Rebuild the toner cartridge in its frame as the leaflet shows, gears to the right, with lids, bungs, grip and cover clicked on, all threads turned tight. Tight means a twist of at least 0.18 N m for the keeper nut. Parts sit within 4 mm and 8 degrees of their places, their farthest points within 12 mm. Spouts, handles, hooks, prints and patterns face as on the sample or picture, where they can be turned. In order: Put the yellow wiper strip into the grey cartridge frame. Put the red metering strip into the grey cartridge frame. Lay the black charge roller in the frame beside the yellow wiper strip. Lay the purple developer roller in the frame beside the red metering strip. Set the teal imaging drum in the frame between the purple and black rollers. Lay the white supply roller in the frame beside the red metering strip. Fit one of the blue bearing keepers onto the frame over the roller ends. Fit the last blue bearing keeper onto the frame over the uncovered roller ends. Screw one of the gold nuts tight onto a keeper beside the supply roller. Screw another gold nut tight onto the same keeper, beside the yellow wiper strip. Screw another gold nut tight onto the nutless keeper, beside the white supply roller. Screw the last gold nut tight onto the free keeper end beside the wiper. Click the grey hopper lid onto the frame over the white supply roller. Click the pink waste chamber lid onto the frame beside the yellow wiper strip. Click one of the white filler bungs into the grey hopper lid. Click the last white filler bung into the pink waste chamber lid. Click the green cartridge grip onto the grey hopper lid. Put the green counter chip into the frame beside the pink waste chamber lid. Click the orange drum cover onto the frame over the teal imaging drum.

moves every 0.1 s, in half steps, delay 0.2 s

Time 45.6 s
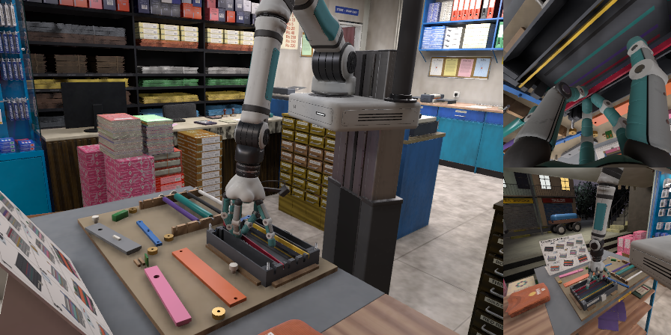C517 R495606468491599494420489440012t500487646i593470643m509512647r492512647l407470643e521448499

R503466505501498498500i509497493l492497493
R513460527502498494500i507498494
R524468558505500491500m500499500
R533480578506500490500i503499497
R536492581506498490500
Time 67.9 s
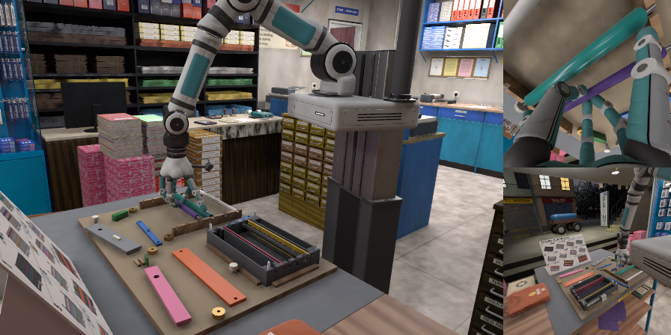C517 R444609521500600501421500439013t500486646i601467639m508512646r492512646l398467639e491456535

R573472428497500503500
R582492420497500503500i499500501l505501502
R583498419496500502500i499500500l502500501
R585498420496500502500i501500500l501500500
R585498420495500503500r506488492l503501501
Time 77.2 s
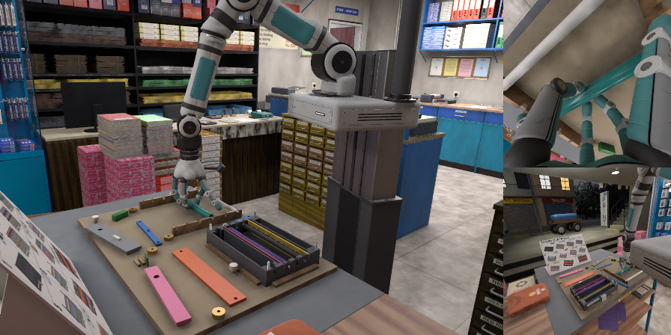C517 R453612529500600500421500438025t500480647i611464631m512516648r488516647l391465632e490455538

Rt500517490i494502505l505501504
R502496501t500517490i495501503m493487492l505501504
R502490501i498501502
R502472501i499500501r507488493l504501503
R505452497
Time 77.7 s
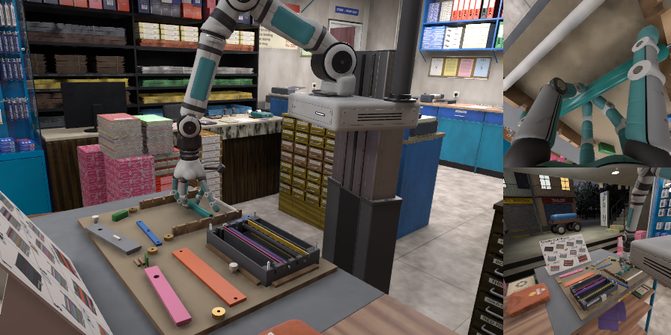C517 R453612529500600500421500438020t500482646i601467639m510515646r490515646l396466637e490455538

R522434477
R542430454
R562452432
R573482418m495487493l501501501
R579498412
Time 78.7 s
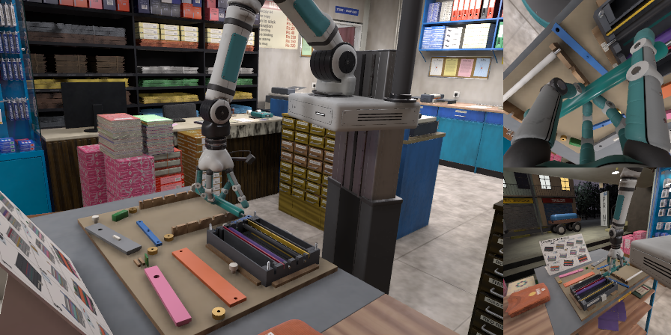C517 R478597500500600500421500439020t500482646i599468640m510515646r490515646l400468640e510440521

R580498410
R579500412
R575508419
R563518430
R538528456m495486492r505487493
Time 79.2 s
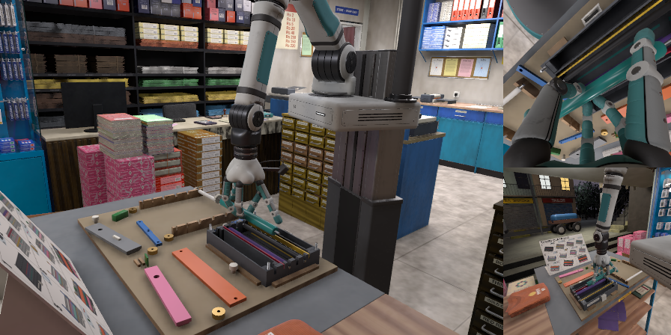C517 R499597476500600500421500438020t500482646i599468640m510515647r490515646l400468640e523440506

R516532485
R503524500
R500510503
hold
hold
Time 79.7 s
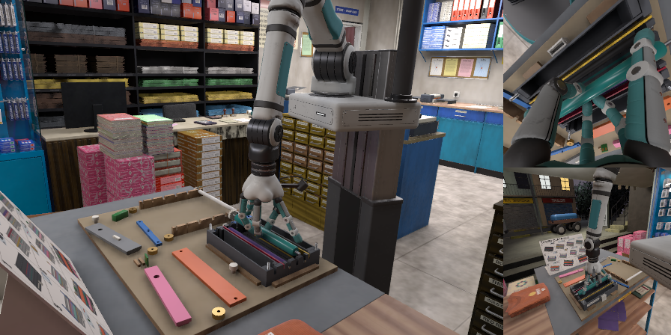C517 R508604465500600500421500438020t500481646i599468640m510514646r490515646l400468640e527446497

hold
Rr504486493
hold
hold
R500500503498502499500
R499504504497504497500
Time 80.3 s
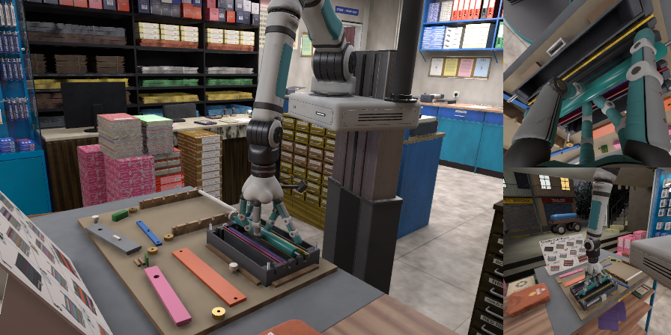C517 R508605465500600500421500438020t500481646i599468640m510514646r489515646l400468640e527447497

R498508506
R499510504498502499500
R502510504
R503510503
R503508503t500516491m496485492
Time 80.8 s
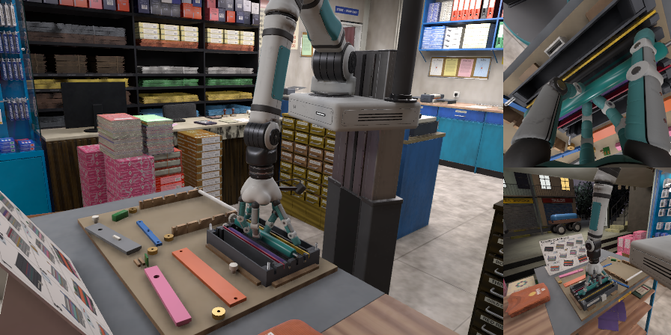C517 R507607466502600498420500440020t500481646i599468640m510514646r489515646l400468640e525448496

R500508503
R500506503
hold
Rt500518490m496488493r503489494
hold
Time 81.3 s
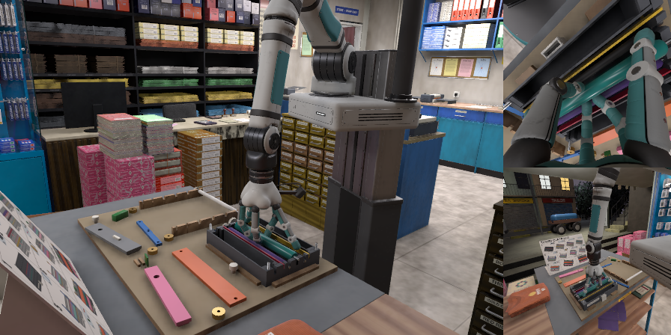C517 R507609466502600498420500440020t500480647i599468640m511513646r490513645l400468640e525450495

hold
R500498503
hold
hold
hold
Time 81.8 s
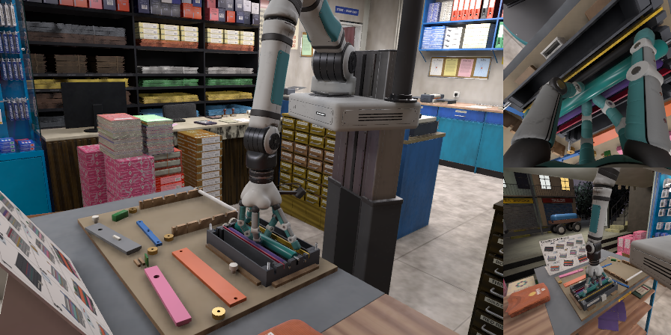C517 R507609466502600498420500440020t500480647i599468640m511513645r490513645l400468640e525450495

hold
Rr502489495
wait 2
Rt500514493i500500499m498491496r502492497
Rt500504498m499497499r500498499
Rt500499500m500501500r500501500
Rr499501500
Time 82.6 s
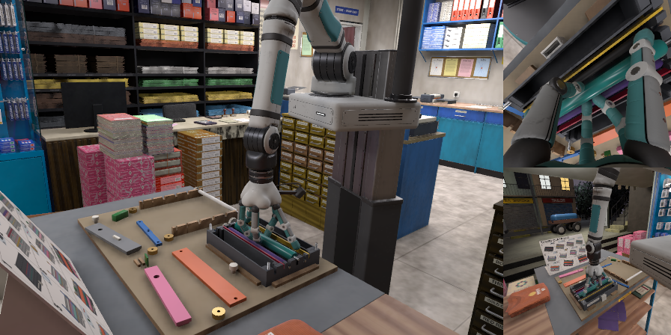C517 R507609466502600498420500440020t500480647i598468641m511513646r490513645l400468640e525450495

Ri504499498m501501500
Rt500499500r499501500
Rt500497500m503503500r497503500
Rt500496499m504504500r496504500
Rt500495500
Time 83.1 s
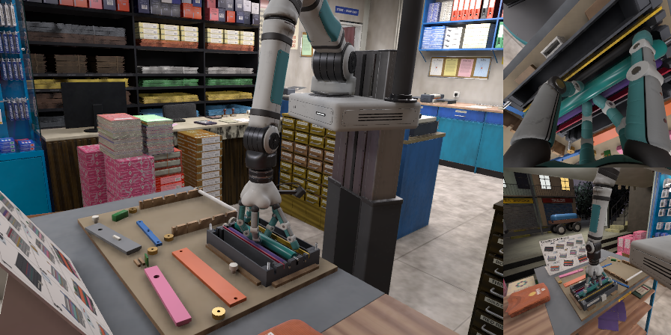C517 R507609466502600498420500440022t500478647i598468641m511514645r489514645l400468640e525450495

Rm504504501r496504501
R502496504t500496501
R500478506m503504502r498504502
R497464516t500497501m501502501
R481462547t500501501i506498496r500501501l495498496
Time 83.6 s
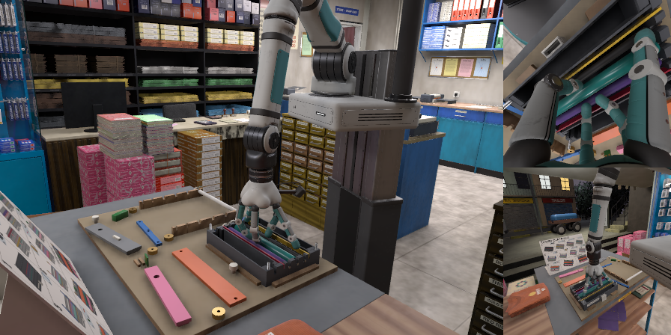C517 R507608466502600498420500440032t500474646i599468640m515518645r486518645l400468640e525450496

R466474579t500502500i509497493m499501500l494498496
R455486598502500501500l490497492
R451496606i507498494l492497493
R450498607t500501500i506498495l492497493
R451498609502498501500m500500501
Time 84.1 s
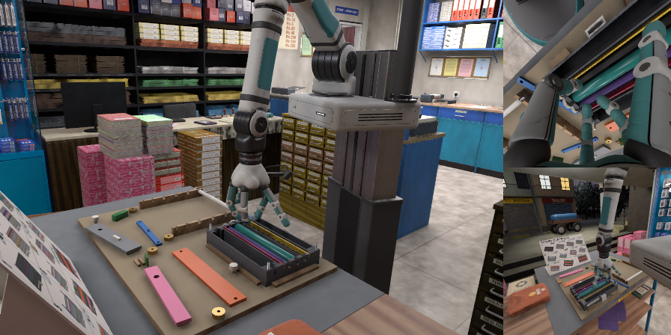C517 R499601483501600499420500440034t500474647i607465634m515520646r485520646l394466635e521442506

R451498609i503499497
R451500609
R450500607
R451498609
R451498609502498501500
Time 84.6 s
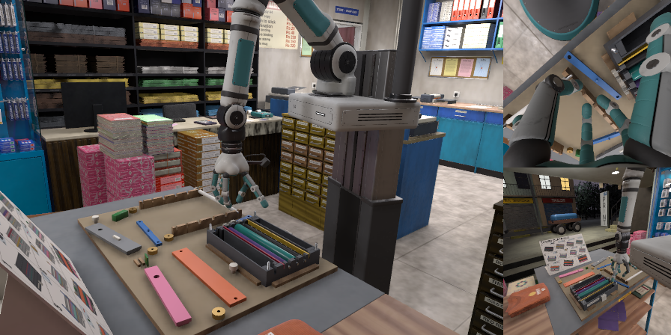C517 R485602512501600499420500439034t500475647i612464630m515520647r485520646l388463630e508440523

R451502606
R455514596
R463526579503500503500
R481534547
R493534518
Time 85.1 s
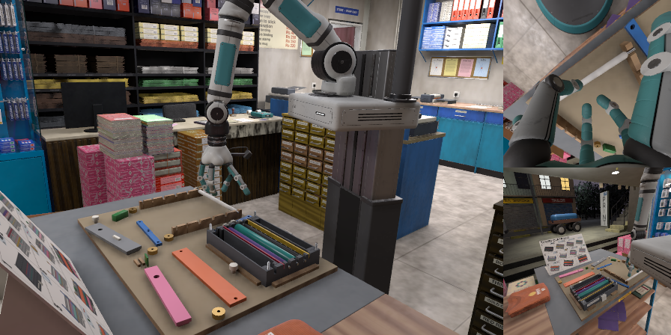C517 R473604538501600499421500439034t500475647i612464629m515520647r485520646l388463630e499442543

R500522503
R500510500
hold
hold
hold
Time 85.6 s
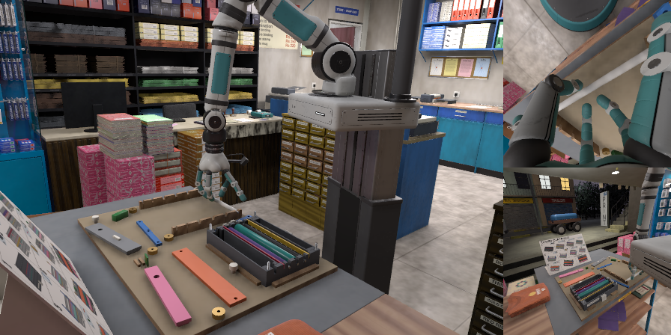C517 R471610542500600500421500439033t500475647i612464629m515520647r485520646l388463630e494448546

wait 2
R502506504t500502500m498498500r501499501
R502512504t500504500m497497500r503497501
R502512504t500501500m499499500r501500500
R502508501t500506498i499500501m496495498r503496498l501500500
R502504501t500502500i501500500m499499500r501498500l500500499
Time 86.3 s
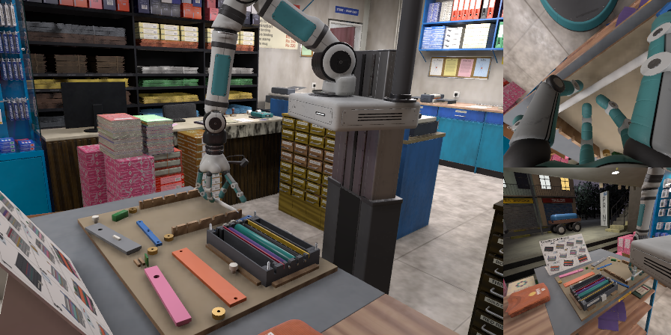C517 R471611542500600500421500439031t500477647i612464629m514518647r486519647l388463630e493449546

R502502501t500505498i499500501m497496498r503496498l500501500
Rt500509496i496501504m495493496r506492496l504501503
Rt500499500i500500499m501501500r500500501l499500499
Rt500497502i502499498m501501502r499502502
Rt500495503m500500502r500501502
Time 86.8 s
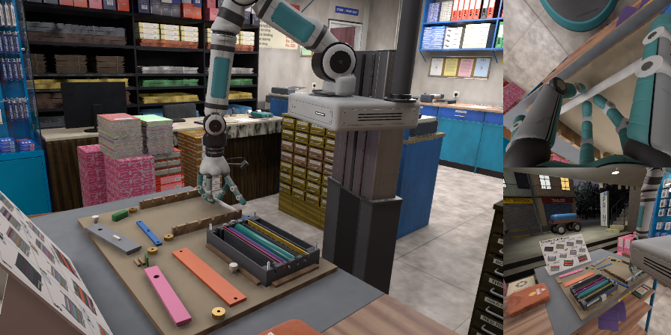C517 R471613543500600500421500439018t500484644i611464631m510514645r490514645l389464630e492451546

Rt500497501r502497500
R502498501m497496500r503496500
Rt500499500m497496500r503496500
Rm497496500r503496500
Rm497496500r503496500
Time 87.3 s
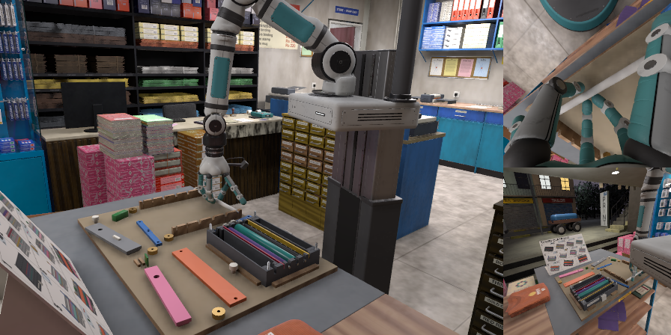C517 R471613543500600500421500439019t500480646i613463629m509513646r491513646l388464629e492450546

Rm500499500r503496500
Rt500505498m497496497r503496497l500500501
Rt500510495i496501503m494492494r506492494l502500502
Rt500514492i493502506m491489491r508489491l506502505
Rt500511494i494502505l506502505
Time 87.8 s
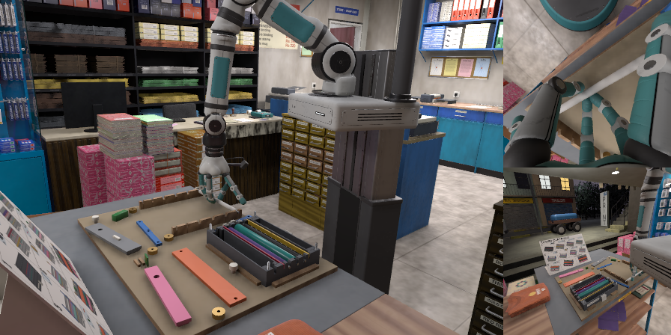C517 R471613542500600500421500439013t500480646i613463629m508510647r493509648l387464629e492450546

Ri494502505m491490492l506502505
R503496503i494502505l506502505
R503490503i494502505r508490492l506502505
R504474501i494502504l506502504
R504456495l506502504
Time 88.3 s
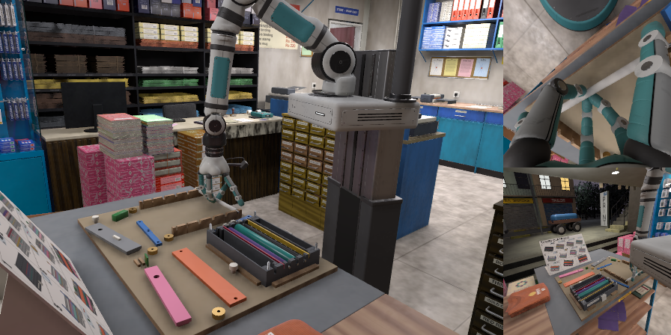C517 R470613542500600500421500439008t500485644i604466636m507508646r494508646l395466636e492450546

R508442472l507502504
R514440446500500497500i496502502l507502504
R522460419i495502503l507502504
R527484402503500497500i495502503l506502503
R529498393i495502503l505502502
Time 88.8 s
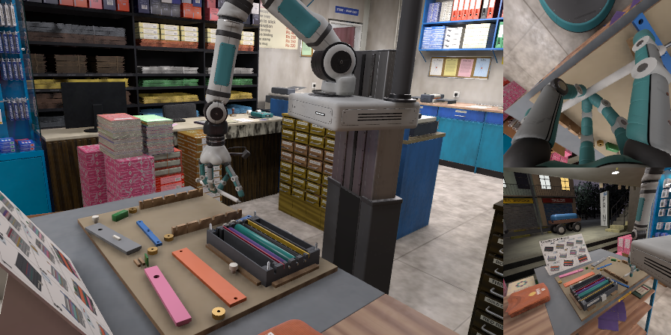C517 R472601537501600500421501439008t500485644i597468641m507508646r494508646l404469642e500441543

R529500393501500496500
R530500394
R529498396500500497500
R529498396501500496500
R528498394501500496500
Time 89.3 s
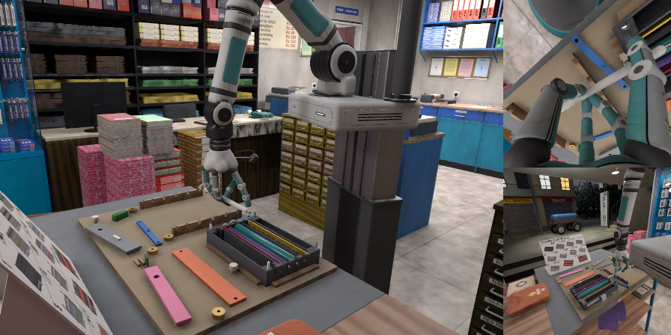C517 R480600508503600503421504439008t500485644i591471645m507508646r494508646l411471645e507441524

R529498393
R530498394500500497500
R529498396501500496500
R528498397
R528502403501500498500
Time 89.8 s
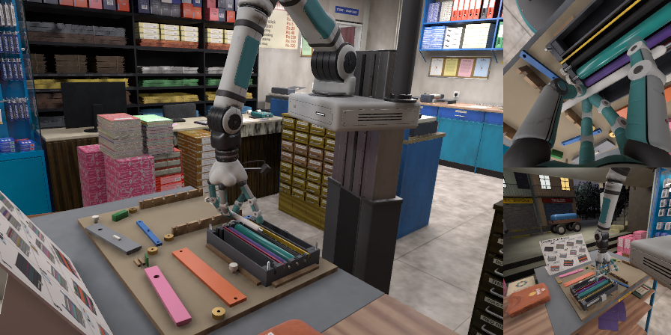C517 R488600479506600505421508439008t500485644i591471645m507508646r494508646l411471645e515445508

R525506416
R514516446500500497500
R506524481m491491493r509491493
R501518498
R502508501
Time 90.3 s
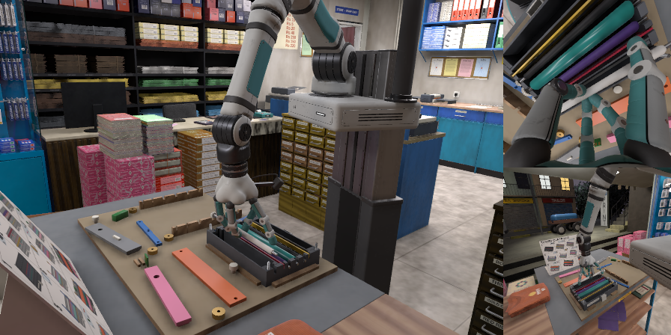C517 R494602456508599507421511439008t500485644i591471645m507508646r494508646l411471645e521453496

hold
hold
R500498503
hold
hold
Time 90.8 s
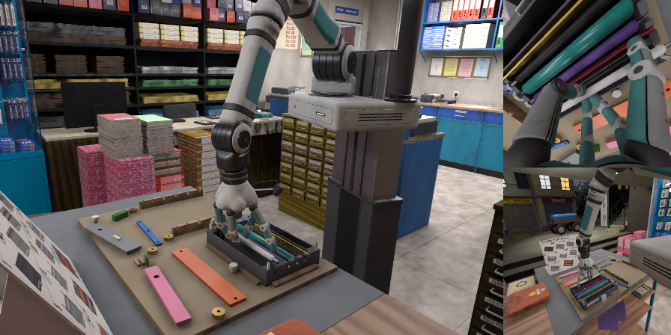C517 R494605455509599507421511439008t500485644i591471645m507508646r494508646l411471645e520455495

hold
R500500503
R497502503
R497504503499498502500
R499506502
R502508501
R502508501
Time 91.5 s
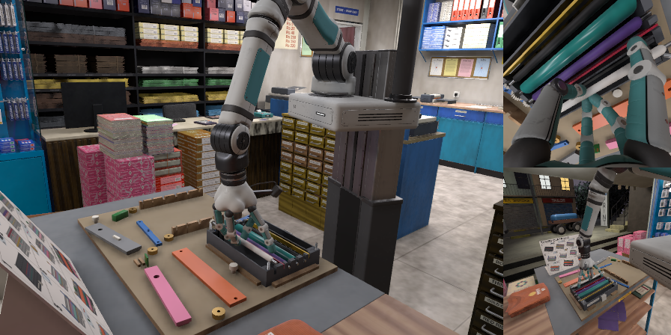C517 R494606455508599506422510439008t500485644i591471645m507508646r494508646l411471645e520456494

R500508503
R500508503
R500506503
hold
Rm490492493
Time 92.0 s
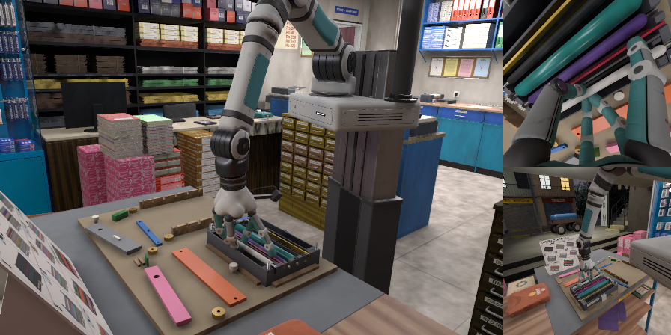C517 R494608455508599506422510439007t500485644i591471645m507507646r494507646l411471645e519458493

hold
hold
R500498503
Rr510492492
hold
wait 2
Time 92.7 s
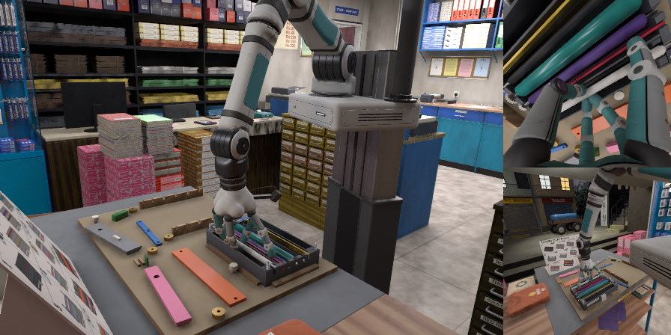C517 R493608455508599506422510439007t500485644i591471645m506508646r494508646l411471645e519458493

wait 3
Rt500507497m493494495r506494495
Rt500502499m498498499r501498499
Rt500499500m501500500r499500500
Rm501501500r499501500
Rt500499500m501501500
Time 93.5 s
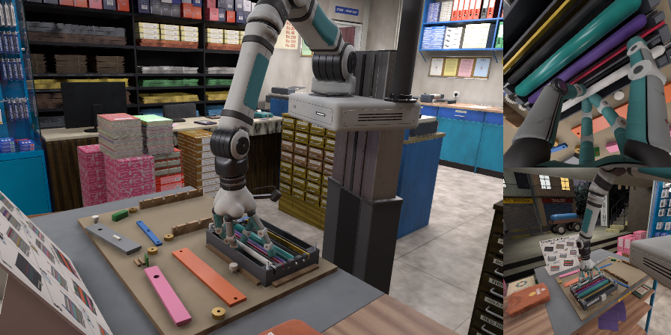C517 R493608455508599506422510439008t500484645i591471645m507508646r494508646l411471645e519458494

Rt500499500m501501500r499501500
Rt500498500i501500499m501502500r499502500l498499499
Rt500497500m501503500r499503500
R502496501
R503482503t500497501m501503501
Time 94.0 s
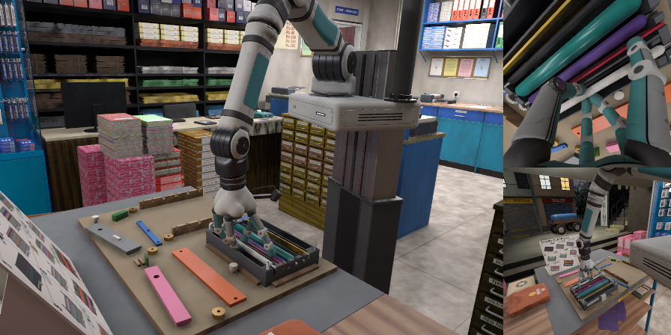C517 R493608455508599506422510439011t500483644i591471645m508509646r493509646l411471645e519458494

R503472503m501503501r499503501
R503478503t500499501i508497495m502503500r498503500l491497495
Rt500499501i515495491m503503500r497504500l485495491
R500498503t500500502i515495490
Ri512496491m501502501r498502501l489497493
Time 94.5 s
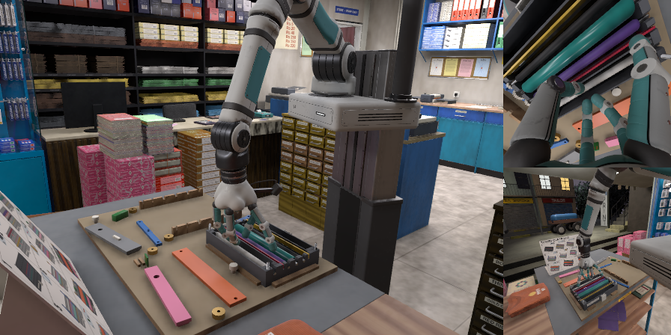C517 R494604455508600506422510439017t500480645i593470643m509512646r492512646l408470643e520455495

Rt500502501l492497494
Ri506498494l493498494
hold
Ri504498497
Rt500495502i504498497m503504502r497504502
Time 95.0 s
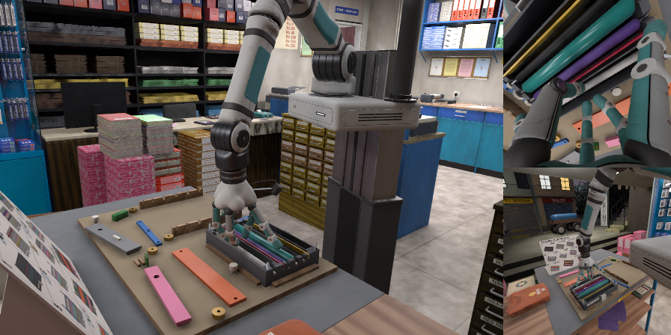C517 R494604455508599506422510439022t500481647i608465634m511515647r489515647l390464631e520455495

Rt500477507m514519506r487518506
Rt500455506i502499498m529539505r472539505
Rt500442500i502500498m535548500r467545501
Rt500453494m530541494r470541494
Rt500470493
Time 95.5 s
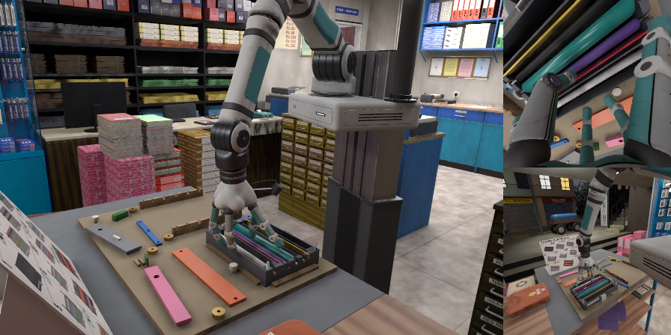C517 R494604455508599506422510439084t500449654i611464631m529540654r471540653l388464629e520455495

Ri503499497r491513495
Rt500494498
hold
Rt500502500i502499498
R499484504t500506500m498497500r502497500
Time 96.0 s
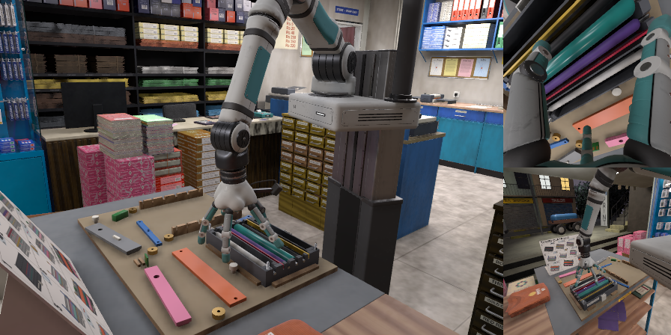C517 R494604455508599506422510439158t500409647i611464631m553572647r447572647l388464629e520455495

R493464508t500509500m496494500r504494500
R467464519499502502500t500510500m494492500r506492500
R430480538t500510500m494492500r506492500
R404494550497502503500t500508500m494492500r506492500
R395498555497502503500t500506500m494492500r506491500
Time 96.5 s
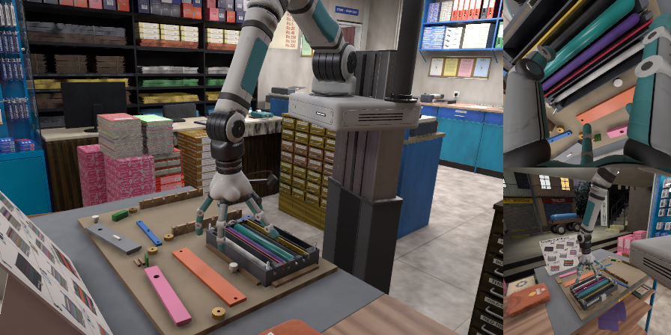C517 R489599458507600506421509439145t500420647i611464631m548565647r453565647l388464629e520451498

R396498556499504504500t500505500m494492500r506491500
R396498556498504506500t500506500m494492500r506491500
R396498556498504506500t500507500m494492500r506491500
R395498555498502506500t500507500m494491500r507491500
R395500555496502505500t500507500m494491500r507491500
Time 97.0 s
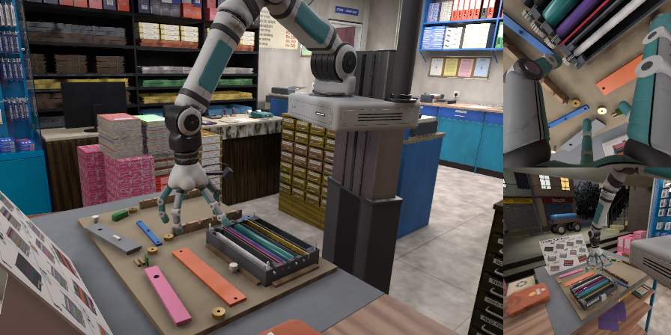C517 R460599472505600503419506441118t500430647i611464631m539553647r462552647l388464629e507454508

R396500556496504505500t500508500m493491500r507491500
R409520551t500508500m493491500r507491500
R429548539499502504500t500508499m493491498r507491497
R455558525t500508500m493490494r507490493
R480548511499500504500t500509500m493490491r507490490
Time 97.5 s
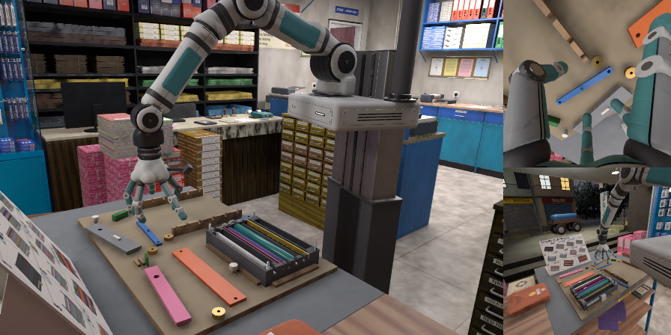C517 R433602485502600501418502443088t500442647i611464631m529540647r472539647l388464629e494463517

R497530503t500510500m494491489r506491488
R503514503t500511496m494492491r506492492
R503504503t500511492m494492495r506492496
Rt500511489m494492498r506492499
Rt500511490m496495499r503495500
